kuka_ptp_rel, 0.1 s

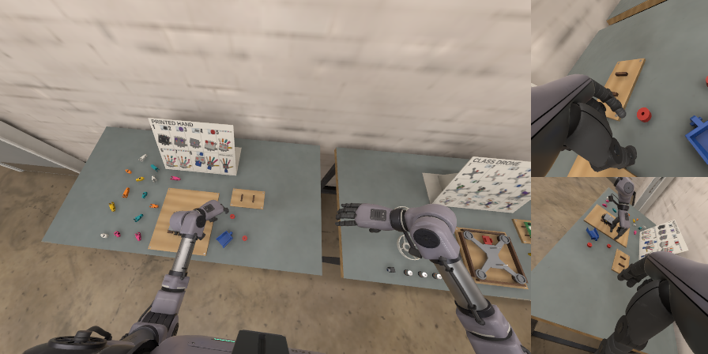R joints -12 54 130 82 -76 -48, 340 -300 299, 0 0 -100, 18 98 0, 96, tips 15 -12 123, 26 105 124, 5 106 125, -16 106 122, -40 102 103. L joints -14 9 101 36 -59 -48, 361 245 69, 0 -1 -100, -75 66 -1, 25, tips 15 -20 124, 23 -77 126, 5 -44 74, -11 -40 66, -27 -38 59. Torso joints 705. Base. Camera 218 6 944, 39 4 -92, 11 -99 0

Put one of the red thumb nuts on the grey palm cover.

L: PTP_REL {A1 1.35, A2 -1.58, A3 -1.06, A4 -0.36, A5 -1.80, A6 -3.03}
L: GRIP(25.2)
L: SET_thumb({thumb_x 0.0, thumb_y -1.9, thumb_z 0.0})
L: SET_index({index_x -0.3, index_y 2.0, index_z 0.0})
